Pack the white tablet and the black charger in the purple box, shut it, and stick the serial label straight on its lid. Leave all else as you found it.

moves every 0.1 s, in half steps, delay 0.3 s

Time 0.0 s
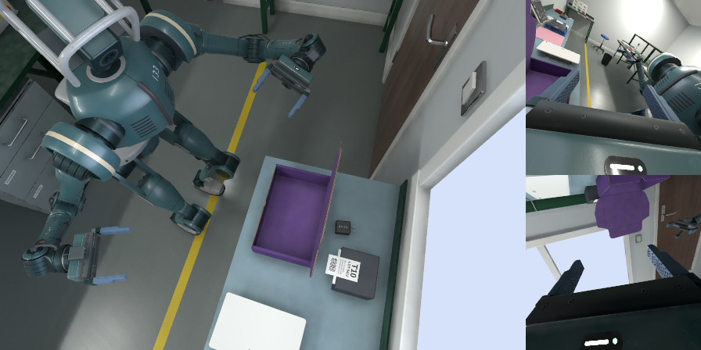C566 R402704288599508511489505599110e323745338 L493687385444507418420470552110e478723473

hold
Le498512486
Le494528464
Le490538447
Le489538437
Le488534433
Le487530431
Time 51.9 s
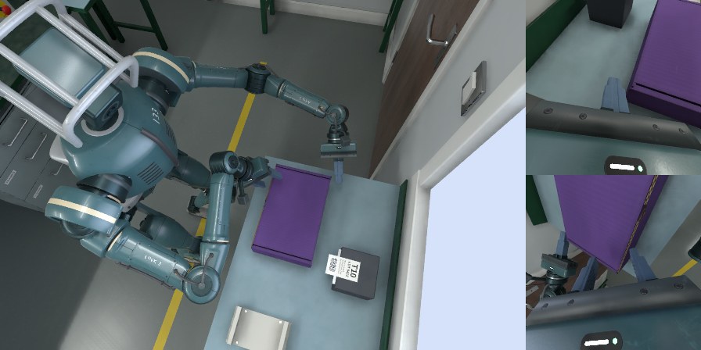C566 R492734347555583511419556483055e451704269 L546749352503558418401514506000e480718434

R548484396500524485500 L487440520
R546484396498524484500 L474448509501498504500
R546484394498524484500 L462458498502498508500
R546484394500526485500 L450476483503498510500
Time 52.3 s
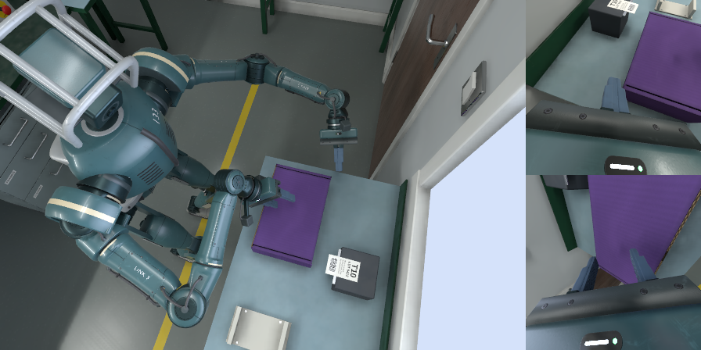C566 R504728323565576500424565498055e443700254 L543734357503558418401514506000e479712442

R546486396500526485500 L447492471503498510500
R549494400498524486500 L445504465503496510500
R552506409499520488500 L444504463503496510500
R553532436500512492500 L444506461503496512500
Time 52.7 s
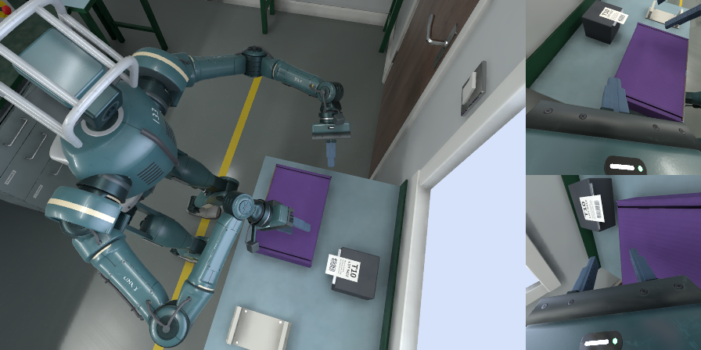C566 R512725304571570489431572509055e437699248 L535729355502559419401509505000e478710446

R548552464 L449506466505498509500
R529544486 L467504478502498506500
R512518497 L488500493501500502500
L498500501
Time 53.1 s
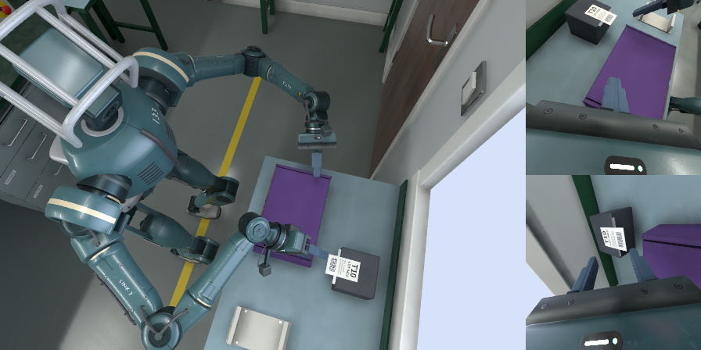C566 R523729288574565480438576517055e433700244 L524729347500561421400502502000e477711447

hold
R498500501500502500500
hold
R510508499
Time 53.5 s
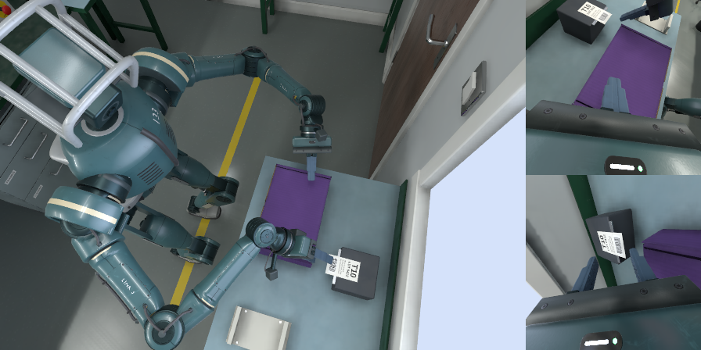C566 R526732287574564480438577517055e433702245 L521730345499562421400500502000e477711447

R526522495
R535532492
R535532491
R531528492
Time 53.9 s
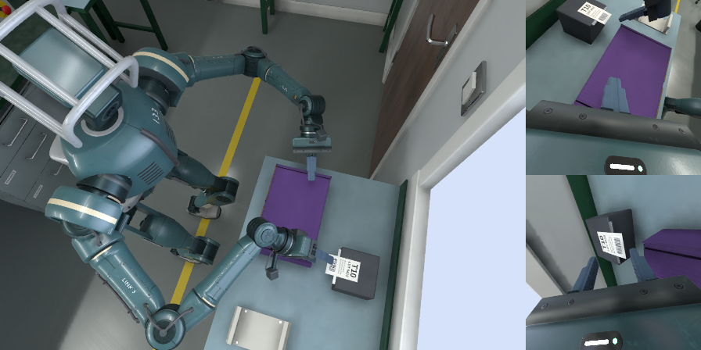C566 R528733287574564479438577517055e434703246 L521730345499562421400500502000e477711447

R528526490
R523520494
R512510497
hold
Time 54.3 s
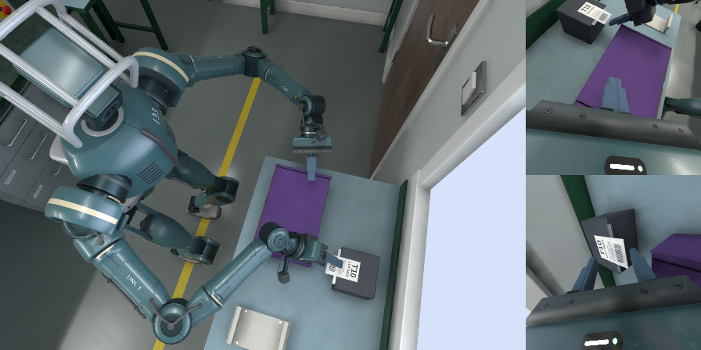C566 R535740286574564479438576518055e436705249 L521730345499562421400500502000e477711447

hold
R500500500500500500460
R500500500500500500460
R500500500500500500460
R500500500500500500460
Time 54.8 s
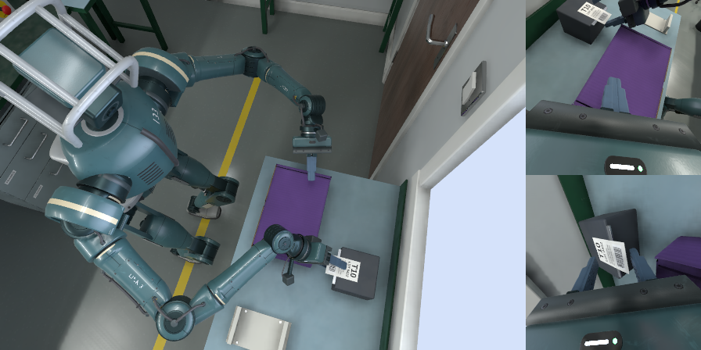C566 R537742285574564479438577517055e437706250 L521730345499562421400500502000e477711447

R504498499499500498466
hold
R507502496
hold
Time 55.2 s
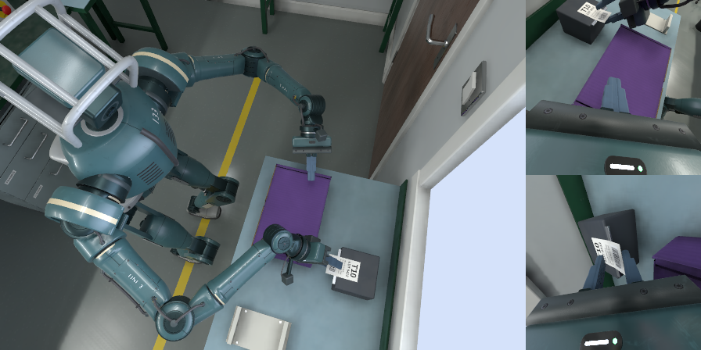C566 R536742285573565479438576518025e437706250 L521730345499562421400500502000e477711447

hold
hold
R498500501
R492480502
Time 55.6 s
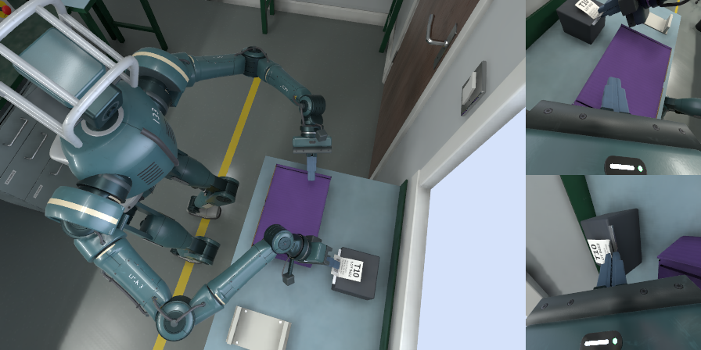C566 R537741285574563479439577517000e437706250 L521730345499562421400500502000e477711447

R487454506
R480436512
R473440524
R461460548
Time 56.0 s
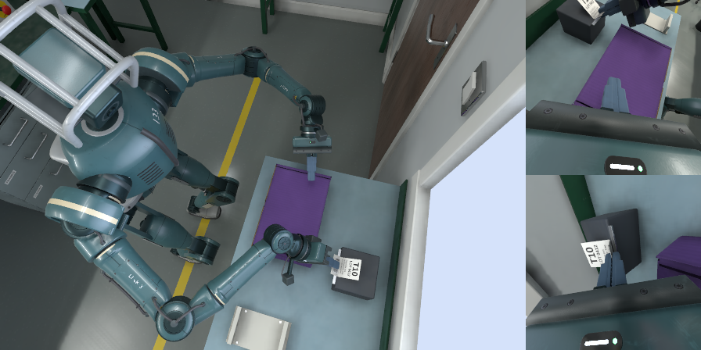C566 R536739285574564479439577517000e437704249 L521730345499562421400500502000e477711447

R450482569
R443496582
R440500583
R440502585
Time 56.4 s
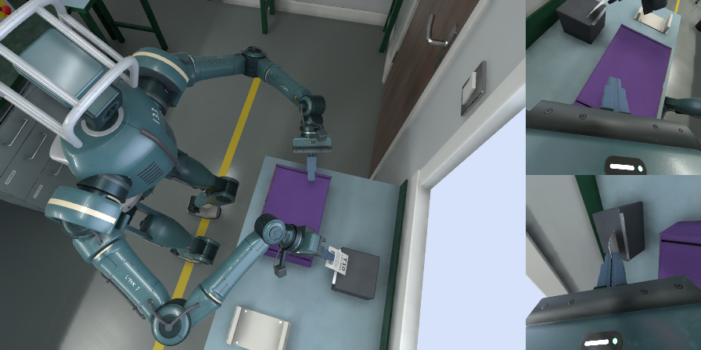C566 R531729290574564479439577517000e437701249 L521730345499562421400500502000e477711447

R440502585
R440502585e536486540
R442502582e543458542
R444506577e543450544
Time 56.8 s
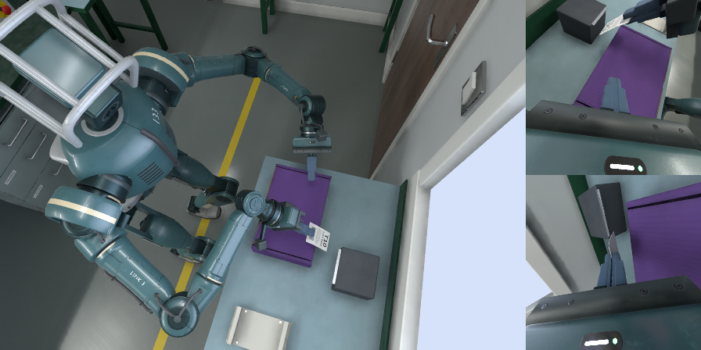C566 R516728309574564479439577517000e443704255 L521730345499562421400500502000e477711447

R452514567e537460546
R470512541e523478531
hold
hold
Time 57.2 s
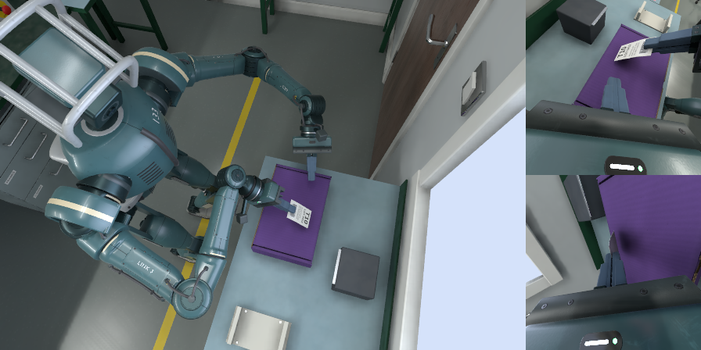C566 R504729325574564479439577517000e451695264 L521730345499562421400500502000e477711447

hold
R499518498e500494500
R499536496e501486498 L498502494
R498540494e502484501 L488512464
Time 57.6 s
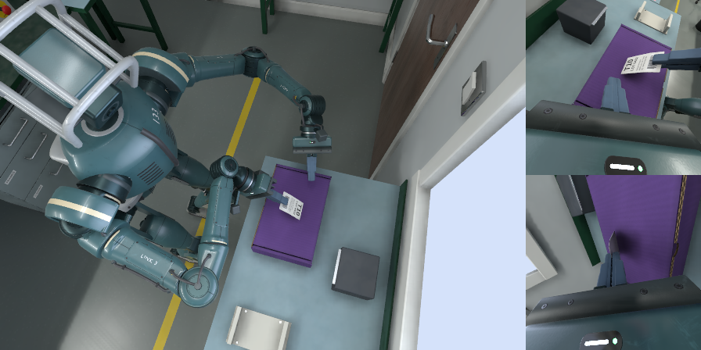C566 R502730329574564479438577517000e452694266 L521730345499562421400500502000e477711447

R499536496e503486503 L477524432
R499532498e503492503 L470528413
R499530498e501504504 L471532417
R500518500e499512502 L477536432
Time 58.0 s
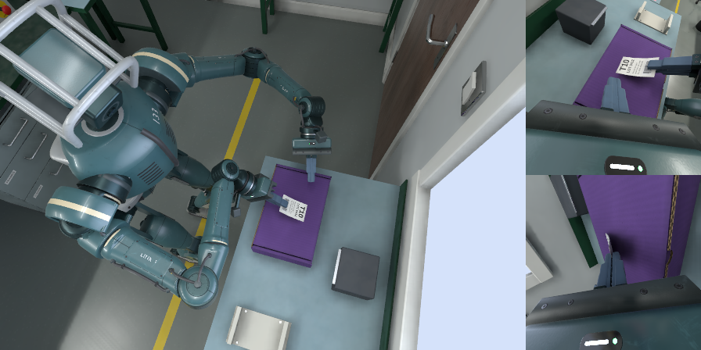C566 R501736328574564479438577517000e452692266 L521731343499562421400500502000e478712445

Re499508502 L484542450
L491544474
L497534490
R500500500 L502520499
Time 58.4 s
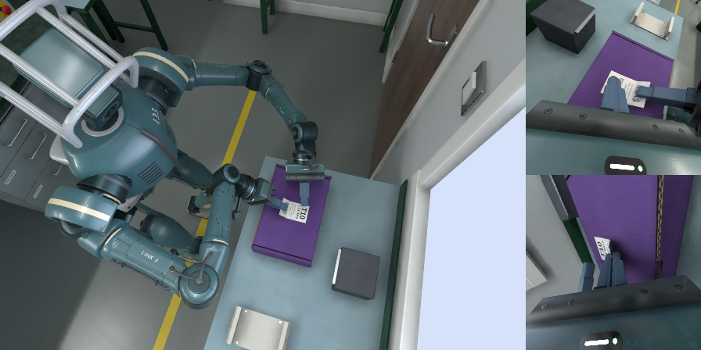C566 R501741328574564479438577517000e452693266 L515738325499562421400500502000e481716433

hold
hold
R504494499500502500514
R506490498
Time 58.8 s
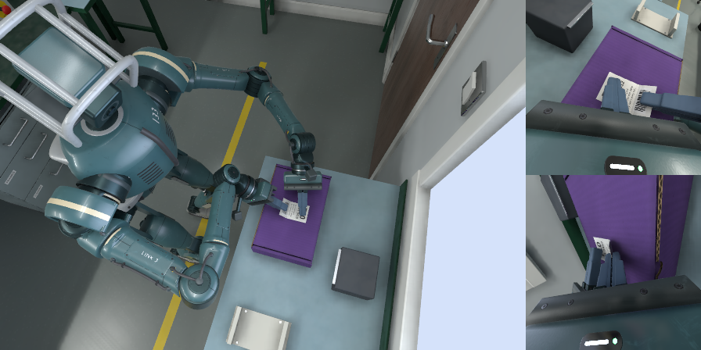C566 R501742328574564479438577517000e452693266 L514743322499561421400501502000e480718432

R492490502
R476488504e504476499
R458474491500502500500e500460494
R450460470500504500500e491440475 L495510504
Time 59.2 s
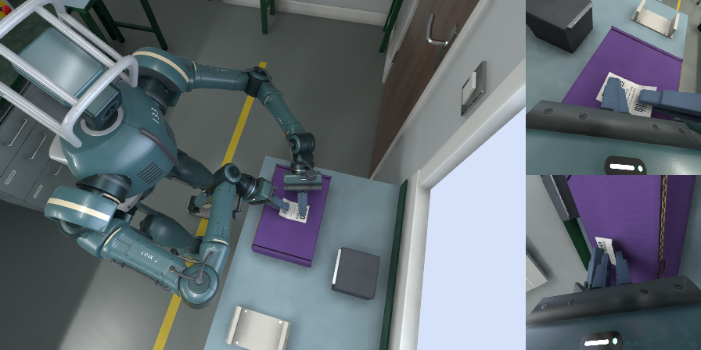C566 R502741328573564479438577518014e452692266 L514743322499561421400501502000e480718432

R456454437502508499500e472436450 L479508508e499504502
R470452411504512499500e449444427 L462508512e492502523
R478450396504514499500 L453508517
R480454402502512499500 L448508516502500501500
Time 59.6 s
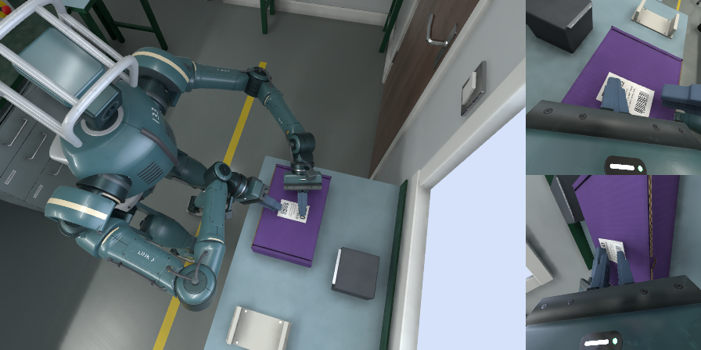C566 R493734324573564478439577519014e450681261 L514743322499561421400501502000e480719433

R488470439 L450508516
L454508515
R502500499 L470508512
R502502499500502500500
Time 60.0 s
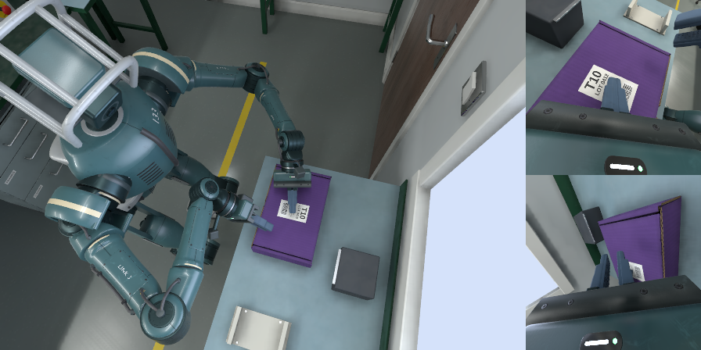C566 R489725304572564473441577526014e437675246 L504743325499561421400501502000e477719439

hold
hold
hold
hold
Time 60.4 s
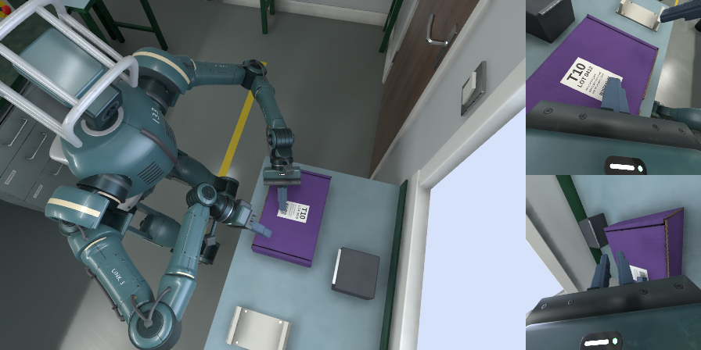C566 R489724303572564473441577526014e437675246 L499743327499561421400501502000e476719441

R498492492501500504536 L500480515502500501540
R496486485502500508500 L500452529502500501540
R493480481504500507500 L502422547500500500540
R493480481504500507500 L502416560500500500540
R493480481502500508500 L502412570500500500535
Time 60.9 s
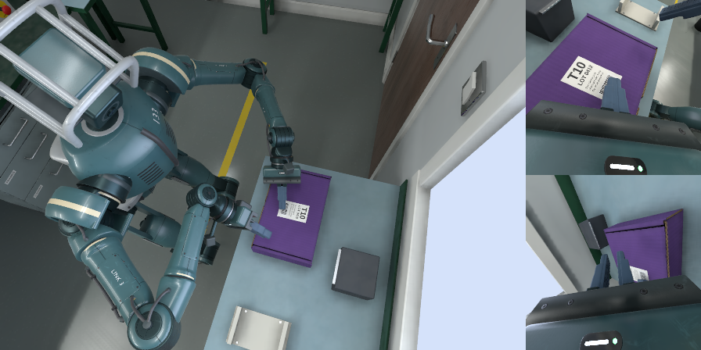C566 R488723302570566473439575527023e435674244 L499739329499561421400500501006e476717443

R493482483502500508500 L499420566
R495488489 L499448542
L500482515
hold
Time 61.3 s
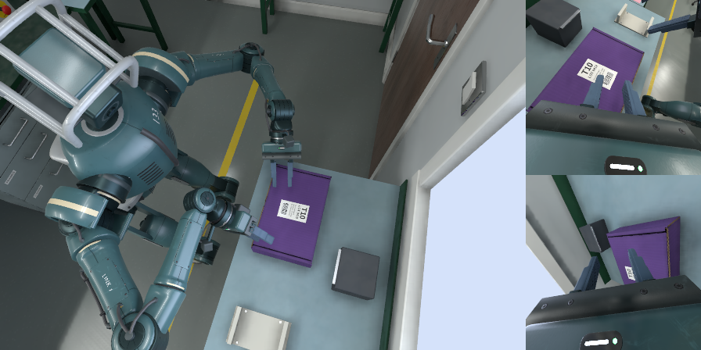C566 R487719298567570474436572528050e431672241 L499723341499561421400500501038e475711451

hold
L500500500
hold
hold
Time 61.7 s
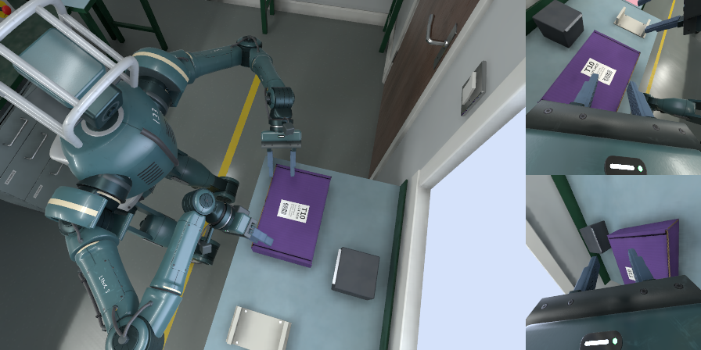C566 R486718297566571474435571528050e429671240 L499719344499562421400500501050e474707455

hold
hold
hold
hold
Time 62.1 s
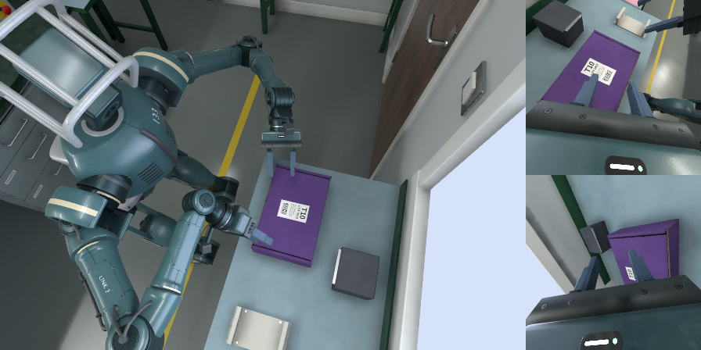C566 R486718297566571474435571528050e429671240 L499719345499561421400500501050e474707455

hold
hold
hold
hold
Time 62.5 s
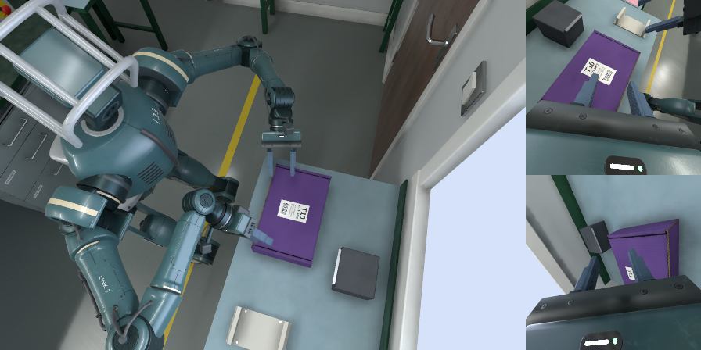C566 R486718297566571474435571528050e429671240 L499719345499561421400500501050e474707455

done
